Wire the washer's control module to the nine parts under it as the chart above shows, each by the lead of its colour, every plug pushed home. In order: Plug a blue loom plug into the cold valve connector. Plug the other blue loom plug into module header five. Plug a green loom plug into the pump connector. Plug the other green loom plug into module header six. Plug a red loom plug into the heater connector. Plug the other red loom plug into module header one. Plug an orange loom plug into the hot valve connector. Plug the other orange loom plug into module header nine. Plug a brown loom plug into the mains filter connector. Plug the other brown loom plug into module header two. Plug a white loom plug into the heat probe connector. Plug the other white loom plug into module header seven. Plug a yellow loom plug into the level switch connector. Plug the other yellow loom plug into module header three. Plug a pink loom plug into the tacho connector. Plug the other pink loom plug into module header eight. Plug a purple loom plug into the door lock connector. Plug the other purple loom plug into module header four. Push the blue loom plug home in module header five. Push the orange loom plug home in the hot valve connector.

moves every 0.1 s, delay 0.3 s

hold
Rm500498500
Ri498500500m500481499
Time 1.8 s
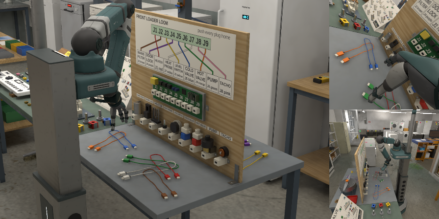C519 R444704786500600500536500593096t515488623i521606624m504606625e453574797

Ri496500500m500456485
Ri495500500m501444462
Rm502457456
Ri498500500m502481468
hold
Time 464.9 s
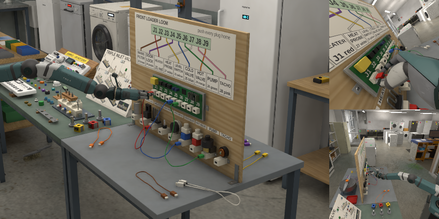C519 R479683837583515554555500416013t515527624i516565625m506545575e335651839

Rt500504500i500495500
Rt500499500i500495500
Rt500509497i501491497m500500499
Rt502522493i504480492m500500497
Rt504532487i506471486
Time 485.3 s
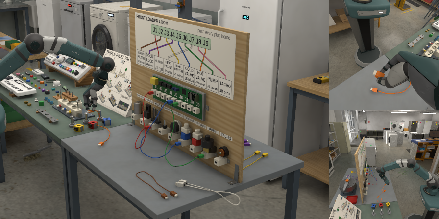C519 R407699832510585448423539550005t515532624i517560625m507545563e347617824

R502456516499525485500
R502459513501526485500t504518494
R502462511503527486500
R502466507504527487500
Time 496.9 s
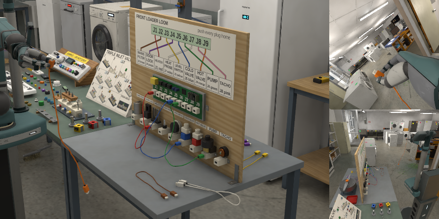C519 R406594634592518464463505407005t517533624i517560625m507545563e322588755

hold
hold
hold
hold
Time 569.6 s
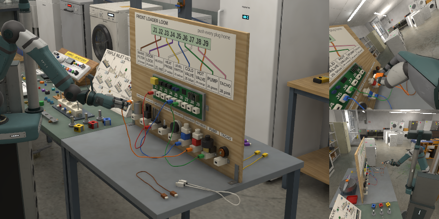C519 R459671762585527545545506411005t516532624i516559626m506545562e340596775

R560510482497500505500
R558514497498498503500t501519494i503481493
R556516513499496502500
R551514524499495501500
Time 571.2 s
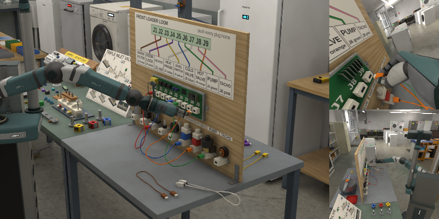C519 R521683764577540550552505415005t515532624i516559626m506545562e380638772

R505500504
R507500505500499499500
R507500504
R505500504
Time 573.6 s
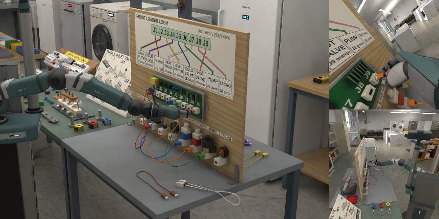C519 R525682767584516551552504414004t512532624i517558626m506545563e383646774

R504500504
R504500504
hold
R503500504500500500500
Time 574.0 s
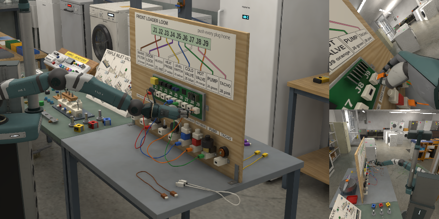C519 R525682767584516552552504414004t511533624i516558626m506545563e383647774

hold
R503500505
R503500504
hold
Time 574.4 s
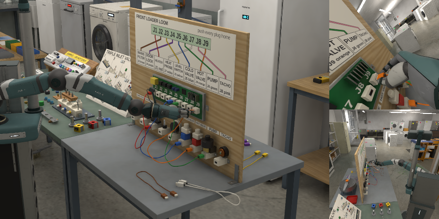C519 R525682767584516552552504414004t511532624i516558626m506545563e383647774

hold
R503501504
hold
Rt507535484i507465481
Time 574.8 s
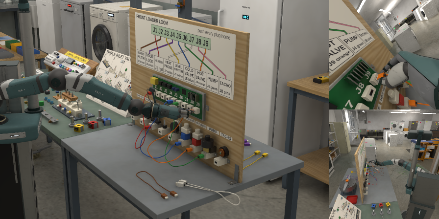C519 R525682767584516552552504414004t511532624i516558626m506545563e383647774

Ri507464480
Rt507536483i507463480
R503500505
hold
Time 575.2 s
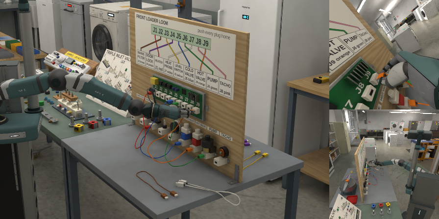C519 R525682767584516552552504414004t512533624i516558626m506545563e383647774

R503501505
R504501506
R504501506500499500500
hold
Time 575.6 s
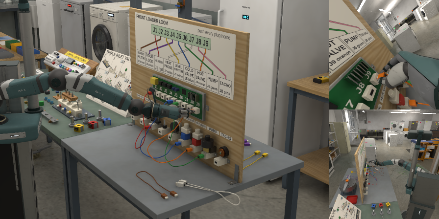C519 R525682767584516552552504415003t511533624i516559626m506545563e383647774

R504501505
hold
hold
R504502505501500501500t509537482i508459476
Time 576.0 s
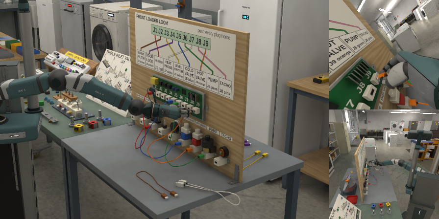C519 R525682768584516552552505415003t511534623i516559626m506545563e383647774

R505502505502500502500t510539480i509458474
R505502505503500502500i509457474
R505502506504500503500
hold
R506502506
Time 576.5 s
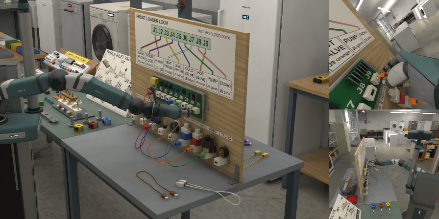C519 R526682768584516552551507415003t510534623i516559626m506545563e383647774

hold
R506502507
hold
hold
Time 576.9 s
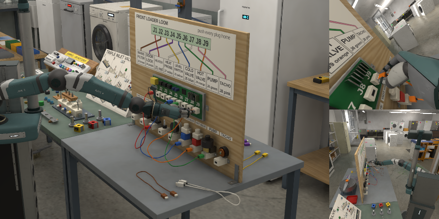C519 R526682768584516552551511415003t510535623i516559626m506545563e383647774

R505503506
R503503505t510538481i509458475
R503503504
R502502505t510537482i509459476
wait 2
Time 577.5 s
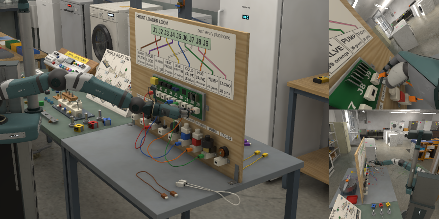C519 R526682768584516552551511415003t510535623i516559626m506545563e383647774

R502502506
hold
hold
R502502505t509531487i507464482m500500499
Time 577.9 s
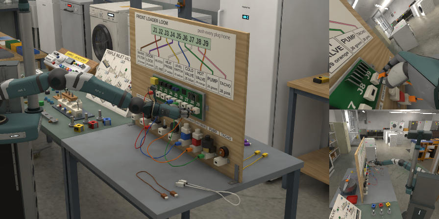C519 R525682768584516552551511415003t510535623i516559626m506545563e383646774

R501502505t508527489i506468485
R500501504t507524491i505471487
Rt507522493i505473489
Rt507521493i504474489
R501500504t507520494i504476491
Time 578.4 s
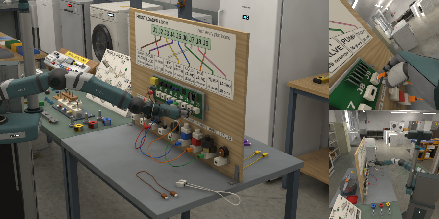C519 R525682768584516552551511415003t510534623i516560627m506545563e383646774

Rt506520494
Rt506519494i503477491
Rt506519494
Ri504478492
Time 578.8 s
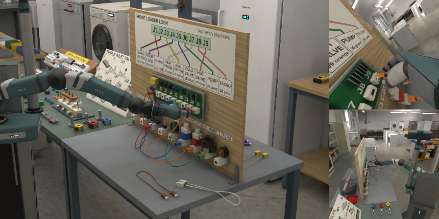C519 R525682768584516552551511415004t511533624i516559627m506545562e383646774

hold
Rt505518495
Ri497480492
hold
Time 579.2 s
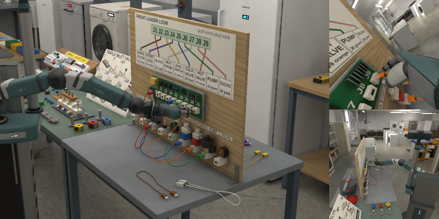C519 R525682768584516552551511415004t511533624i519559627m506545562e383646774

hold
hold
hold
hold
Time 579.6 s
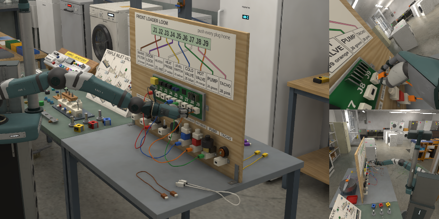C519 R525682768584516552551511415002t509534624i522557627m506545562e383645774

hold
hold
hold
hold
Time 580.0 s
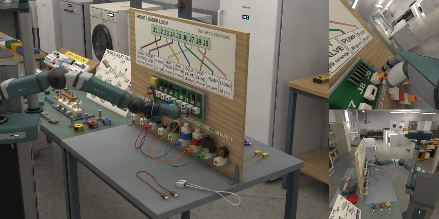C519 R525682768584516552551511415003t508533624i521557627m506545562e383645774

hold
hold
hold
R501501502500500500500
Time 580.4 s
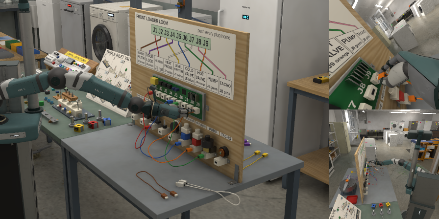C519 R525682768584516552551511415003t508533624i521557627m506545562e383645774

R501501501t508517495i498482493
R500501500
R498501499
R496501497
R495500496500501500500
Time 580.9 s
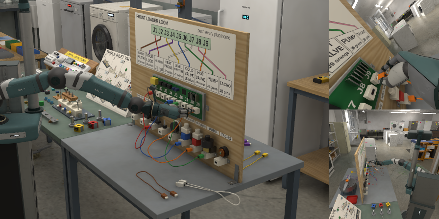C519 R525682768584516552551511415003t508533624i520557627m506545562e383645774

R494499496
R495499497
hold
hold
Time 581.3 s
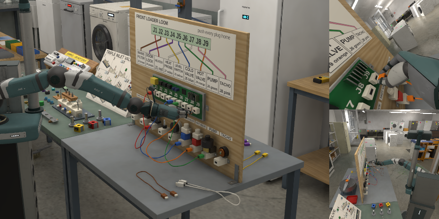C519 R524682767584516552550511414005t510532625i516558627m506545562e382643774

hold
hold
hold
R488498492500501500500
